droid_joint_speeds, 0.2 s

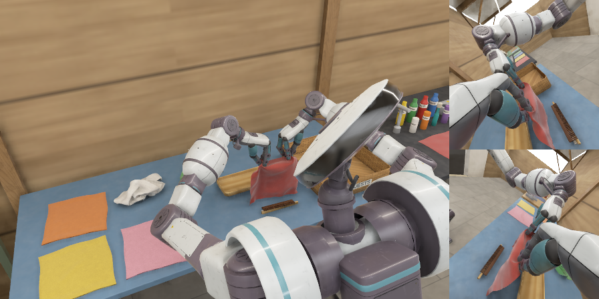R joints 81 48 -45 81 103 -88 -62, 755 -294 1023, 0 7 -100, 4 100 7, 0, tips 20 51 154, 31 64 155, 6 62 155. L joints 84 13 -52 79 84 -74 -39, 758 -167 1022, 0 -18 -98, 0 98 -18, 0, tips 20 -49 153, 35 -61 154, 3 -61 155. Torso joints 481. Base. Camera -342 420 1898, 78 -30 -55, -38 -92 -4

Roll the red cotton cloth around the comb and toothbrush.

[0.06, -0.01, 0.01, 0.00, 0.01, -0.05, 0.05, 1.00, 0.000, 0.000, 0.000, 0.000, 0.000, 0.000, 0.000, 0.000, 0.000, 0.05, -0.01, 0.02, 0.01, 0.02, -0.04, 0.04, 1.00, 0.000, 0.000, 0.000, 0.000, 0.000, 0.000, 0.000, 0.000, 0.000, 0.004, 0.000, 0.000, 0.00]
